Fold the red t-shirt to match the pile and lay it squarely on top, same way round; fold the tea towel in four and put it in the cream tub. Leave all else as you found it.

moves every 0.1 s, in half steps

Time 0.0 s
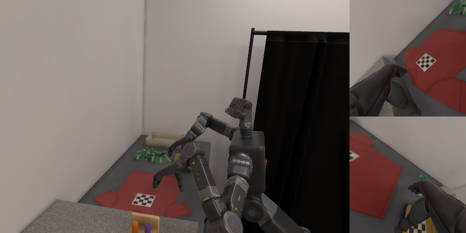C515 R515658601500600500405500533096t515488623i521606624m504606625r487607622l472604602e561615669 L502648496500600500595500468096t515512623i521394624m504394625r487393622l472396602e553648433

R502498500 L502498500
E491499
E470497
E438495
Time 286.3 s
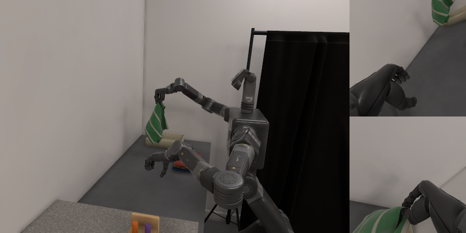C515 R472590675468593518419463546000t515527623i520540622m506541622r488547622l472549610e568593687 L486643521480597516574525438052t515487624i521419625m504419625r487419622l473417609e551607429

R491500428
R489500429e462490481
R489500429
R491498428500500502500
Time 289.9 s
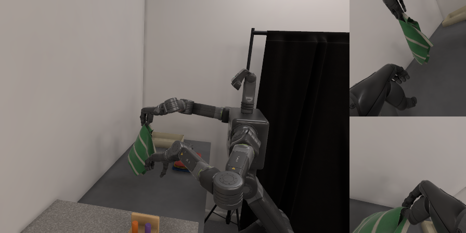C515 R460602581462590521422457545000t515527623i520540622m506541622r488547622l472549610e523585634 L486643521480597516574526438052t515487624i521419625m504419625r487419622l473417609e550607429

hold
hold
hold
hold
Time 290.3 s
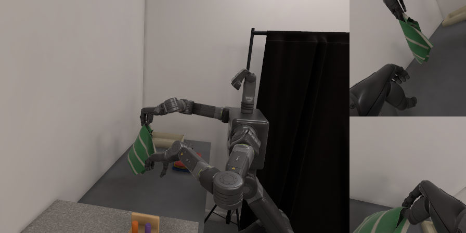C515 R460602581462590521422457545000t515527623i520540622m506541622r488547622l472549610e523586634 L486643521480597516574526438052t515487624i521419625m504419625r487419622l473417609e550607429

hold
hold
hold
hold
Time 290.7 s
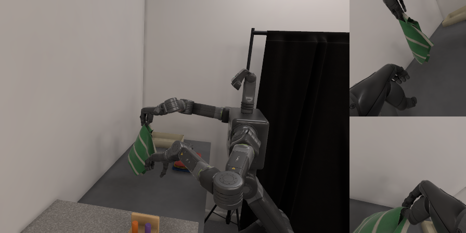C515 R460602581462590521422457545000t515527623i520540622m506541622r488547622l472549610e523586634 L486643521480597516575526438052t515487624i521419625m504419625r487419622l473417609e550607429

hold
hold
hold
hold
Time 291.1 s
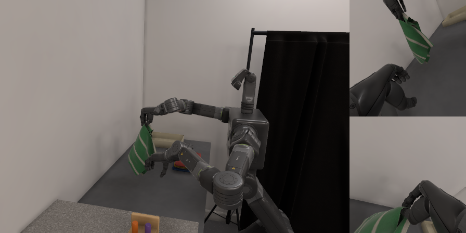C515 R460602581462590521422457545000t515527623i520540622m506541622r488547622l472549610e523586634 L486643521480597516575526438052t515487624i521419625m504419625r487419622l473417609e550607429

hold
hold
hold
hold
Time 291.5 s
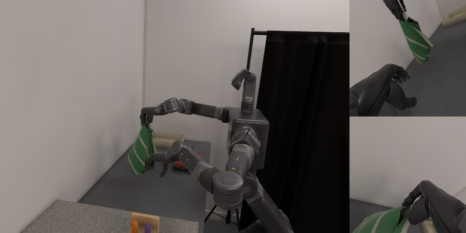C515 R460602581462590521422457545000t515527623i520540622m506541622r488547622l472549610e523586634 L486643521480597516574526438052t515487624i521419625m504419625r487419622l473417609e550607429

hold
hold
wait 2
L499498504506496499500t500496500i500504500m500504500r500504500l500504500
L493496505509492496500t500495500i500505500m500505500r500505500l500505500
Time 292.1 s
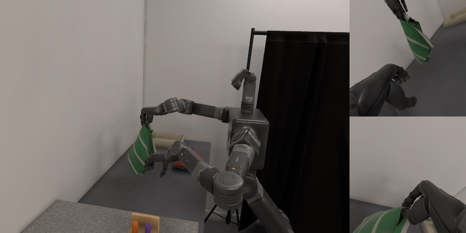C515 R460602581462590521422457545000t515527623i520540622m506541622r488547622l472549610e523586634 L486643521480596518576527440048t515485624i521421625m504421625r488421622l473419609e550608429

L487496508515490493500t500495500r500505500l500505500
L484496513521486490500t500496500i500504500m500505500r500505500l500504500
L483496515522484490500i500501500m500501500l500503500
L485494515523484492500t501486497i500507499m500503499
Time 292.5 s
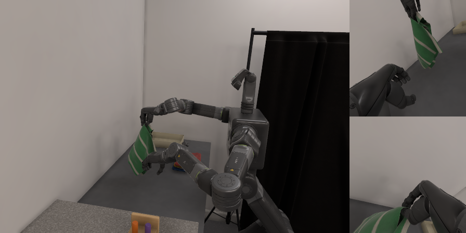C515 R460602581462590521422457545000t515527623i520540622m506541622r488547622l472549610e523586634 L482642524484594530583529452039t515480624i521426625m504426625r488427622l472424609e549610430

L486494515523484492500t500499500i500499500m500500501
L489496516523484492500t501490498i500505500m500504500
L489496518522482490500t499505501i500499501m500501500
L489496518522482490500
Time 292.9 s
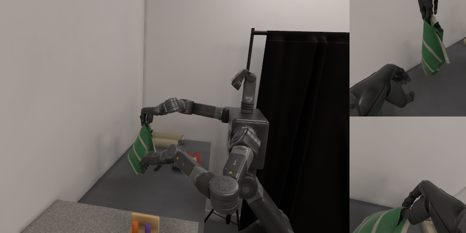C515 R460602581462590521422457545000t515527623i520540622m506541622r488547622l472549610e523586634 L479642528486589544590530468031t515474624i521429625m504428625r488427622l472425609e549613431

L491494518521484492500m500499500
L493496520521484492500
L495494519523484492500
L497496519522484490500t500501500
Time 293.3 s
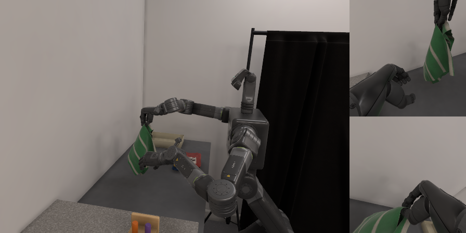C515 R460602581462590521422457545000t515527623i520540622m506541622r488547622l472549610e523586634 L477641532486582556595528483035t515478624i521428625m504428625r488427622l472425609e548618433

L498494521522484490500
L500496522523484492500
L500496522523484492500
L502496520522484490500
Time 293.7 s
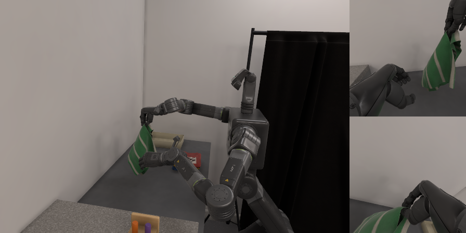C515 R460602581462590521422457545000t515527623i520540622m506541622r488547622l472549610e523586634 L477640536484572567597523499036t515479624i521428625m504428625r488427622l472425609e548625436

L504496520522482490500
L506496521522482490500e501534518
L508496523521484492500
L508494523521484492500
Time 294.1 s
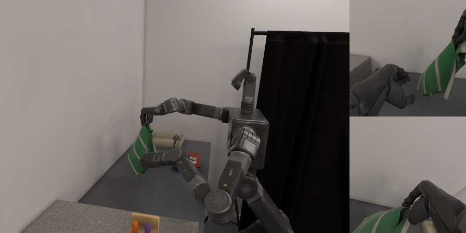C515 R460602581462590521422457545000t515527623i520540622m506541622r488547622l472549610e523586634 L477639540480563575598516512036t515479624i521428625m504428625r488427622l472425609e548632440

L510496522522484490500
L515494524522484490500
L517494525523484492500
L519494525523484492500
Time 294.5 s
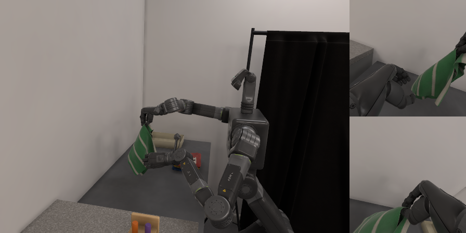C515 R460602581462590521422457545000t515527623i520540622m506541622r488547622l472549610e523586634 L479638545474550582596505527036t515479624i521428625m504428625r488427622l472425609e550642446

L519494525521484490500
L520494529522484490500
L520494531522484490500
L520496531523484492500e514548552
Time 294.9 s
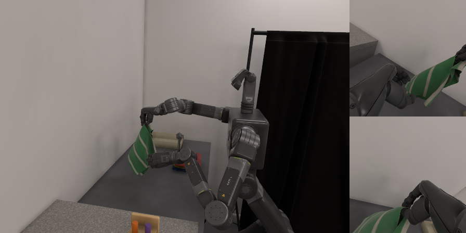C515 R460602581462590521422457545000t515527623i520540622m506541622r488547622l472549610e523586634 L483637551467539586592493538036t515479624i521428625m504428625r488427622l472425609e552652456

L518496533523484492500e515546556
L519498535521484490500e516546564
L516496542519486492500e515542570
L510500545515488493500e511536567
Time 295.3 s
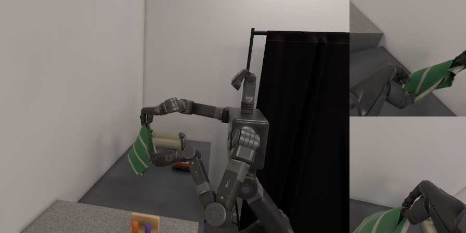C515 R460602581462590521422457545000t515527623i520540622m506541622r488547622l472549610e523586633 L485636559460528587587482546036t515479624i521428625m504428625r488427622l472425609e555661468

L505506546
L498508543504498499500
L495508538
L497504527500500500500
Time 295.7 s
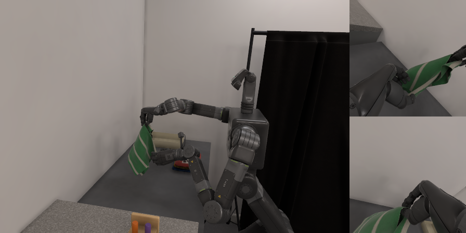C515 R460602581462590521422457545000t515527623i520540622m506541622r488547622l472549610e523586633 L484638567459526587586479547036t515479624i521428625m504428625r488427622l472425609e555666479

L501500514
hold
L502498502
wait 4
L502498500
hold
hold
hold
L501498504
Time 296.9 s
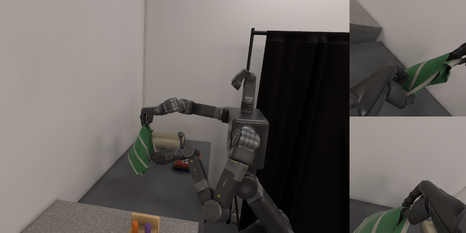C515 R460602581462590521422457545000t515527623i520540622m506541622r488547622l472549610e523586633 L484638568459526587586479547036t515479624i521428625m504428625r488427622l472425609e555666481

L498500511
L493504520
L493504526
L491506526e488500521
